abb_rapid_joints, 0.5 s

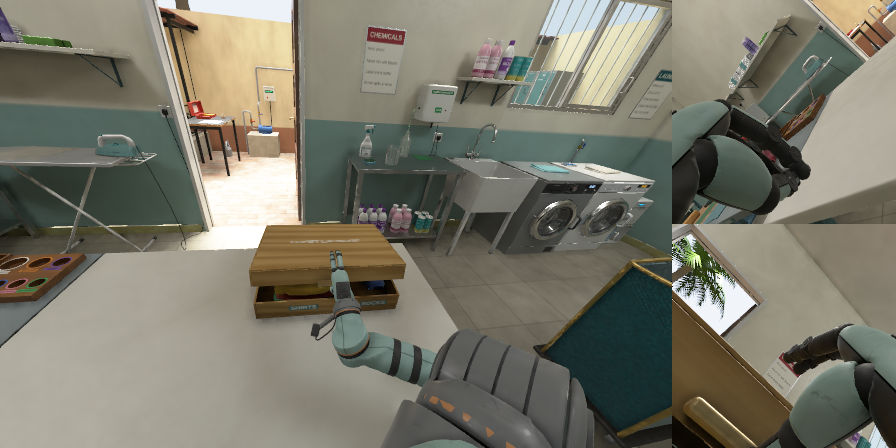R joints -16 40 -11 126 -49 -77 114, 391 -437 979, 71 -59 -39, 30 -25 92, 81, tips 13 -14 102, 18 89 104, 3 89 105. L joints -9 61 -25 138 -11 -48 85, 383 250 914, 56 -10 -82, -81 15 -57, 0, tips 12 -41 100, 21 -40 103, 3 -40 105. Torso joints 277. Base. Head -49 29. Camera 99 -68 1427, 53 -66 -53, -75 -66 7
T_ROB_R: MoveAbsJ [-15.5,39.7,-10.8,126.5,-49.3,-76.9,114.5], vmax, fine, tool0;
T_ROB_R: g_MoveTo 80.6;
T_ROB_R: Set_thumb [12.6,-13.7,102.1];
T_ROB_R: Set_index [17.9,88.8,104.3];
T_ROB_R: Set_middle [3.2,89.2,105.4];
T_ROB_L: MoveAbsJ [-9.3,61.0,-25.4,138.3,-10.7,-48.4,85.2], vmax, fine, tool0;
T_ROB_L: g_MoveTo 0.0;
T_ROB_L: Set_thumb [11.5,-40.9,100.3];
T_ROB_L: Set_index [20.7,-40.2,103.4];
T_ROB_L: Set_middle [2.7,-39.7,104.7];
Set_torso [276.6];
Set_base [0.0,0.0,0.0];
Set_head [-48.8,28.5];

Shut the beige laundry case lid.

T_ROB_R: MoveAbsJ [-16.0,37.6,-13.4,120.8,-55.4,-76.4,120.6], vmax, fine, tool0;
T_ROB_R: g_MoveTo 80.3;
T_ROB_R: Set_thumb [13.4,-7.7,103.6];
T_ROB_R: Set_index [17.8,89.1,104.6];
T_ROB_R: Set_middle [3.3,88.7,105.6];
T_ROB_L: Set_thumb [6.4,-36.7,101.0];
T_ROB_L: Set_index [21.1,-39.5,103.0];
T_ROB_L: Set_middle [2.6,-41.4,105.5];
Set_base [0.1,0.0,0.0];
Set_head [-48.6,28.6];
